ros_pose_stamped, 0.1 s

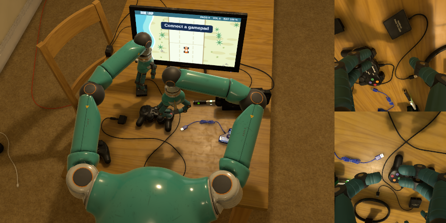R 458 -41 899, -1 0 -100, -28 96 0, 27, tips 0 -23 129, 12 21 130, -12 21 130. L 646 95 862, -10 1 -100, 89 -44 -9, 68, tips 0 43 145, 12 -42 147, -12 -42 146. Base. Camera -332 -149 2097, 55 10 -83, 8 -99 -6
right_pose: {position: {x: 0.4577, y: -0.0410, z: 0.8993}, orientation: {x: 0.139, y: -0.990, z: -0.002, w: 0.004}}
right_gripper: {position: 0.0265}
right_thumb: {thumb_x: 0.0000, thumb_y: -0.0227, thumb_z: 0.1295}
right_index: {index_x: 0.0115, index_y: 0.0209, index_z: 0.1304}
right_middle: {middle_x: -0.0115, middle_y: 0.0210, middle_z: 0.1305}
left_pose: {position: {x: 0.6464, y: 0.0953, z: 0.8625}, orientation: {x: -0.849, y: -0.527, z: 0.038, w: 0.031}}
left_gripper: {position: 0.0677}
left_thumb: {thumb_x: 0.0000, thumb_y: 0.0431, thumb_z: 0.1451}
left_index: {index_x: 0.0115, index_y: -0.0416, index_z: 0.1468}
left_middle: {middle_x: -0.0115, middle_y: -0.0417, middle_z: 0.1465}
base: {forward: 0.0000, left: 0.0000, turn_left: 0.000}

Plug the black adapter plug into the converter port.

right_pose: {position: {x: 0.4893, y: -0.0430, z: 0.8831}, orientation: {x: 0.121, y: -0.993, z: -0.002, w: 0.000}}
right_gripper: {position: 0.0264}
right_thumb: {thumb_x: 0.0000, thumb_y: -0.0226, thumb_z: 0.1296}
right_index: {index_x: 0.0115, index_y: 0.0211, index_z: 0.1306}
right_middle: {middle_x: -0.0115, middle_y: 0.0210, middle_z: 0.1306}
left_pose: {position: {x: 0.6515, y: 0.1019, z: 0.8557}, orientation: {x: -0.751, y: -0.659, z: 0.025, w: 0.031}}
left_gripper: {position: 0.0682}
left_thumb: {thumb_x: 0.0000, thumb_y: 0.0433, thumb_z: 0.1451}
left_index: {index_x: 0.0115, index_y: -0.0420, index_z: 0.1469}
left_middle: {middle_x: -0.0115, middle_y: -0.0421, middle_z: 0.1465}
base: {forward: -0.0001, left: -0.0001, turn_left: 0.000}
